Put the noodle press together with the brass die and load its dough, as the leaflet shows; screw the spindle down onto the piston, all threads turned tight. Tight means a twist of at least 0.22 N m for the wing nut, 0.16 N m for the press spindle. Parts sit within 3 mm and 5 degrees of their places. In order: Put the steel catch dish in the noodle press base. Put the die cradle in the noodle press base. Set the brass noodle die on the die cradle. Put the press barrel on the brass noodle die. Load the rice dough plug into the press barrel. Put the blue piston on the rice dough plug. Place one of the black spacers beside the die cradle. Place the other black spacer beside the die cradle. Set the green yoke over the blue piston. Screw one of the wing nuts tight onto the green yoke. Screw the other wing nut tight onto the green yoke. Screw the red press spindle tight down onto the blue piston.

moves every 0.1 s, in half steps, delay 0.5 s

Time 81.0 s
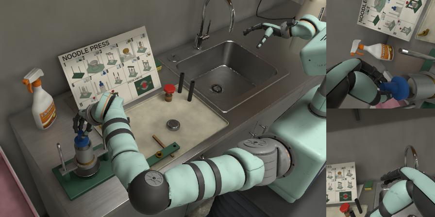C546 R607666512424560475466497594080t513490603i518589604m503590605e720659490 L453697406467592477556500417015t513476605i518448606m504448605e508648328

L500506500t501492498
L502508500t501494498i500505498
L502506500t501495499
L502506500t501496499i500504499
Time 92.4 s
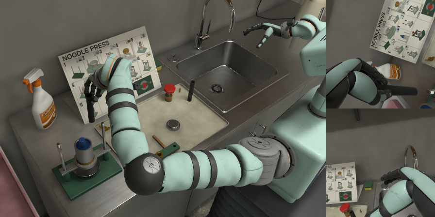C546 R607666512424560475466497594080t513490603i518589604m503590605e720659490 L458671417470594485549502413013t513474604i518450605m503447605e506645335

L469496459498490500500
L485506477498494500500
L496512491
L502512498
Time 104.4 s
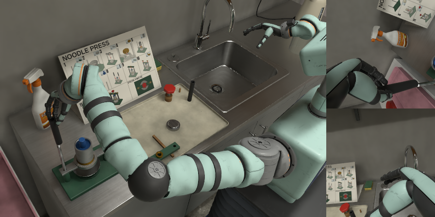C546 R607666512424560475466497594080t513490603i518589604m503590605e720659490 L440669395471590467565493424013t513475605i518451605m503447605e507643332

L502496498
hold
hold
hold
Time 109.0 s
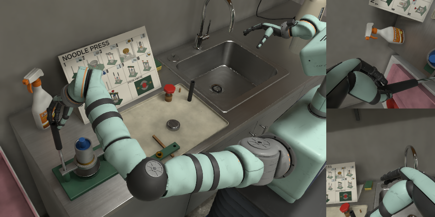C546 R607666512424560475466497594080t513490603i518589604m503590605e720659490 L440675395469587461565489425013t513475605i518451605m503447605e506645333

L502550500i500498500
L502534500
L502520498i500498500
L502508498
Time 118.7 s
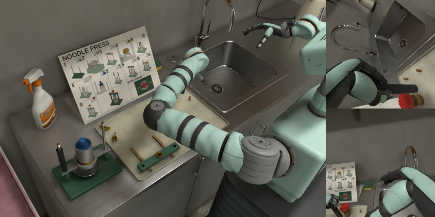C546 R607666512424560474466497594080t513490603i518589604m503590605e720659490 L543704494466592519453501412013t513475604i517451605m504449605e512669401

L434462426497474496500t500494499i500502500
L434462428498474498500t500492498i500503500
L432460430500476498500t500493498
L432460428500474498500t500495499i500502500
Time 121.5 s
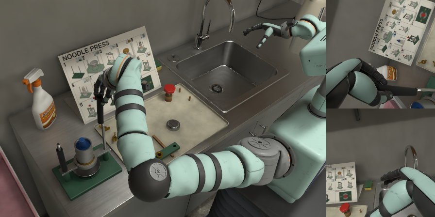C546 R607666512424560475466497594080t513490603i518589604m503590605e720659490 L469669418471595487544501410014t513477605i517451605m503449606e507643332

L506500501
L506500499
L506498499
L504498499
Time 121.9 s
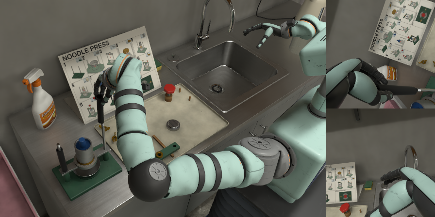C546 R607666512424560475466497594080t513490603i518589604m503590605e720659490 L469669418471595487544501410014t513476605i518450605m503449606e507643332

L504498499
hold
hold
L502498498
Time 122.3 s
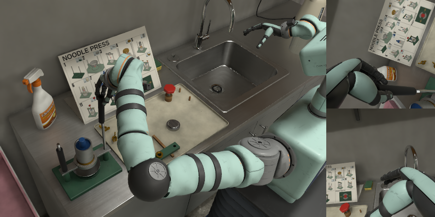C546 R607666512424560475466497594080t513490603i518589604m503590605e720659490 L470670418471595487544501410014t513476605i518450605m503449606e507643332

L502500498
L504502497
L504502497
L502504498
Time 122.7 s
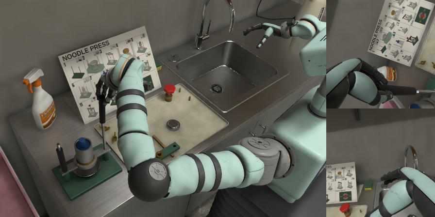C546 R607666512424560475466497594080t513490603i518589604m503590605e720659490 L471670418471595487544501410014t513476605i518450605m503449606e507643332

L502506498e502496498
L502504498
hold
hold
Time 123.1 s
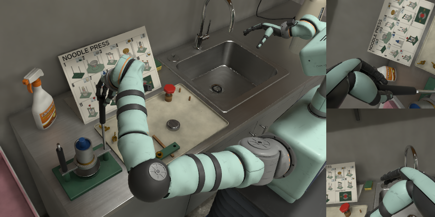C546 R607666512424560475466497594080t513490603i518589604m503590605e720659490 L471671418471595487544501410014t513476605i518450605m503449606e507643332

hold
L498498498499500494500
L494500501496500491500
L496506501
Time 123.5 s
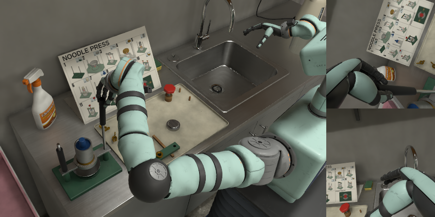C546 R607666512424560475466497594080t513490603i518589604m503590605e720659490 L471672418471595487544501410014t513476605i518450605m503449606e508643332

L500514498500500498500
hold
hold
hold
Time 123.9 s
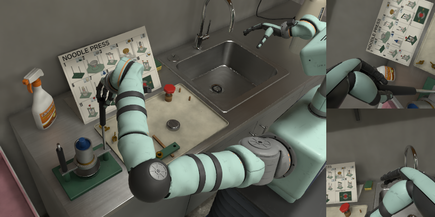C546 R607666512424560475466497594080t513490603i518589604m503590605e720659490 L470672418473595487544500410014t513476605i518450605m503449606e507643332

hold
L502510500
L502526500500500502500
L502540500
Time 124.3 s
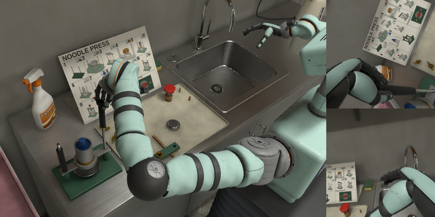C546 R607666512424560475466497594080t513490603i518589604m503590605e720659490 L470675418476596485544497410014t513476605i518450605m503449606e507644333

L502552498
L502562498
L502568498
L504568497
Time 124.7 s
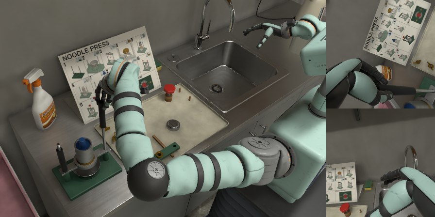C546 R607666512424560475466497594080t513490603i518589604m503590605e720659490 L470677418475596486544498410014t513476605i518450605m503449606e507644333

L504562497
L504550499
L504534499
L504522499
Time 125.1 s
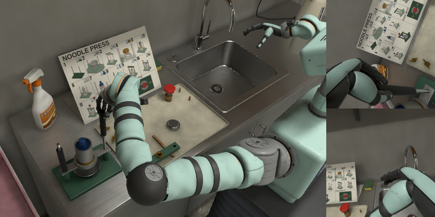C546 R607666512424560475466497594080t513490603i518589604m503590605e720659490 L470690419475596485544498410014t513476605i518450605m503449606e506648332

L502514498
L502504498
hold
hold
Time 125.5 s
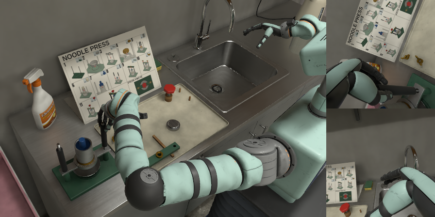C546 R607666512424560475466497594080t513490603i518589604m503590605e720659490 L470703418475596486544498410014t513476605i518450605m503449606e506653332

Lt500499500m500501500
Lt500499500m500501500
Lt500501500i500499500m500499500
L502492500t500502500i500498500m500498500
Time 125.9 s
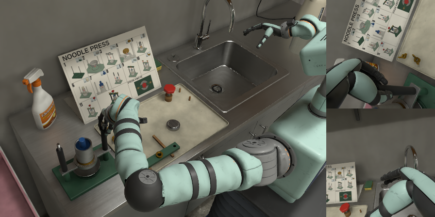C546 R607666512424560475466497594080t513490603i518589604m503590605e720659490 L470706418475596486544498410014t513476605i518450605m503449606e505653332

L504478499t500503500i500497500m500497500
L508468498500498500500t500499500i500500501m500501500
L522484499502496498500t500504499i500494500m500495499
L543508501505494495500t500501500i500496500m500497500
L566532503509492492500t500506500i500491500m501492499
L582550503513490493500t500501500i500497500m501498500
L589558504516490497500t500506500i500493500m500494500
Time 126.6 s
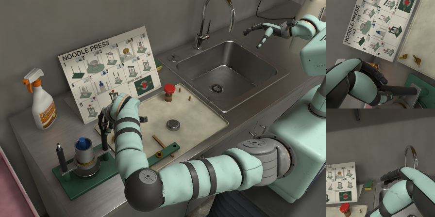C546 R607666512424560475466497594080t513490603i518589604m503590605e720659490 L470704419475596486544498410018t513478605i518449605m503447606e505653332

L591558504520490500500t500501500i500499500m500499500
L593558503525490503500t500506500i500494500m500494500
L593558503527492501500t500501500i500499500m500499500
L587554505516492489500t500506500i500493500m500494500e493554518
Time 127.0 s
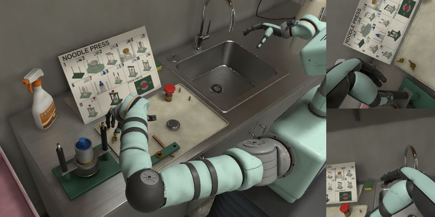C546 R607666512424560475466497594080t513490603i518589604m503590605e720659490 L479706419479597488548500412025t513480605i518444606m503443606e506653331

L578550504503492477500t500500499i500499500m500499500
L560542506495494475500t500504500i500495500m500495500
L540532504489496478500
L521524502490498484500
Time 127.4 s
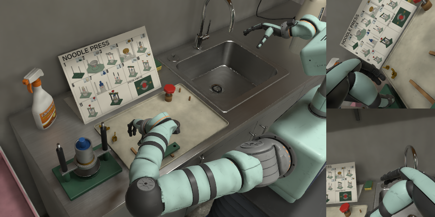C546 R607666512424560475466497594080t513490603i518589604m503590605e720659490 L499720421479598501555513417033t512484605i518439606m503438606e506660330

L508516500494498491500
L502508498497500496500
hold
L502498498
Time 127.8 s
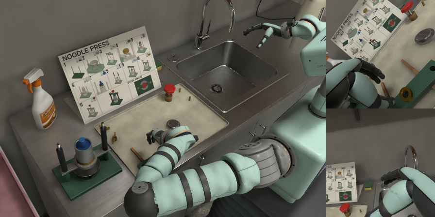C546 R607666512424560475466497594080t513490603i518589604m503590605e720659490 L518732422494600504561507421042t512488605i518434606m503433606e504673336

hold
L500500500m500501500
L500512500
L500526498t500498500
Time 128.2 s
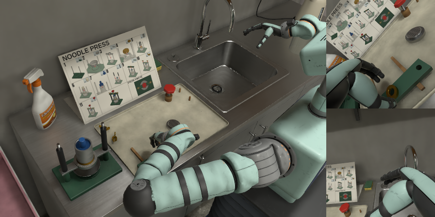C546 R607666512424560475466497594080t513490603i518589604m503590605e720659490 L520736422500600500562500422046t512490605i518432606m503431606e504674337

L500530498t500499500i500501500
L500528498t500498500i500502500m500501500
L502522498t501496499i499503499m500502499
L502516498t500499500i500501500
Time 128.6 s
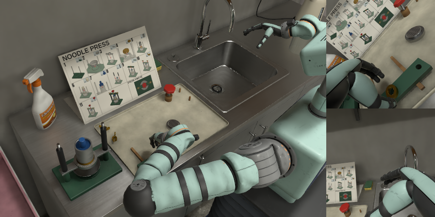C546 R607666512424560475466497594080t513490603i518589604m503590605e720659490 L520738422500600500562500422046t512490605i518432606m503432606e504675338

Lm500501500
Li500499500
Lt500497500i500503500m500502500
Lt500491500i500509500m500508500
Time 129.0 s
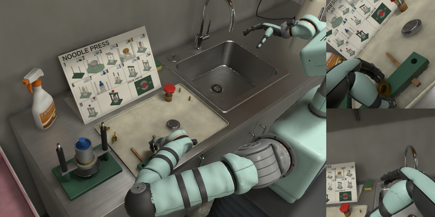C546 R607666512424560475466497594080t513490603i518589604m503590605e720659490 L519744422500600500562500422043t512488605i518433606m503432606e504679338

Lt500494500i500507500m500507500
Lt501492498i500505499m500503499
Lt501484496i499509498m500504499
Lt502475492i499515496m500507498
Lt502475492i499515496m500508498
